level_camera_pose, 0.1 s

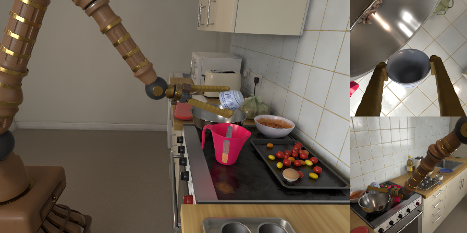R 242 295 979, 97 19 17, -2 -59 81, 108. Camera 1390, 1 36 93, 100 -4 0
R560574495597519517498441581108

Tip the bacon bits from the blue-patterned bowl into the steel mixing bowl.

R561574495597515517492453588098
